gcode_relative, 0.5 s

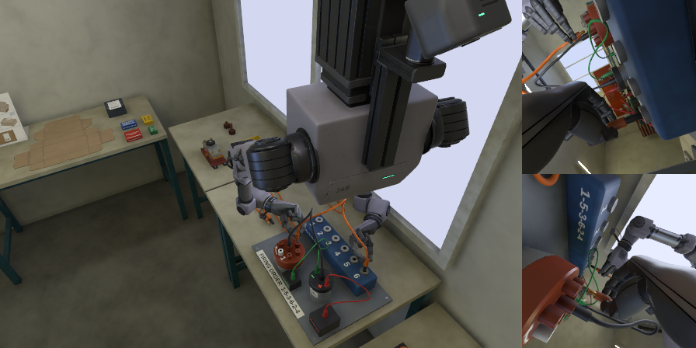R -170 -74 985, 99 -8 -14, 8 100 1, 8, tips 14 35 124, 21 58 125, 5 57 126, -12 43 55, -28 39 51. L 1 109 963, 96 -24 -17, 21 97 -14, 10, tips 13 -33 126, 21 -58 126, 5 -57 126, -12 -43 56, -28 -40 51. Base. Camera 624 -407 1983, -74 20 -64, 31 95 -6

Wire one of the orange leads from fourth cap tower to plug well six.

T1 G91 G1 X0.0 Y0.0 Z0.0 A0.0 B0.0 C0.0 S0.0
T2 G91 G1 X0.1 Y-0.1 Z-10.7 A0.0 B0.0 C0.0 S0.0
